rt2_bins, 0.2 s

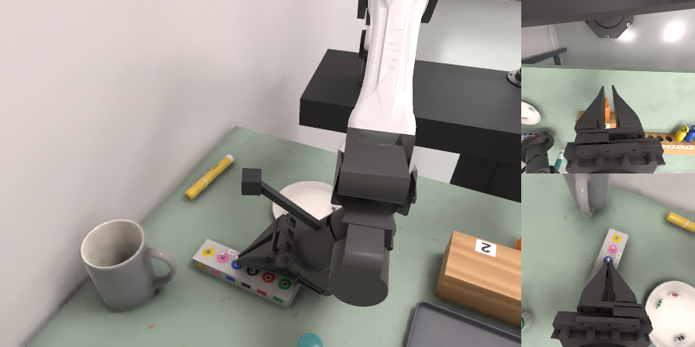R 551 -399 35, 11 -65 -75, -99 -16 0, 4. L 272 -19 110, 0 -1 -100, -1 100 -1, 14. Camera 862 -247 489, -70 -28 -66, -35 94 -3

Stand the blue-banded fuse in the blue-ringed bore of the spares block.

0 128 128 128 128 128 128 190 128 128 128 128 128 128 208
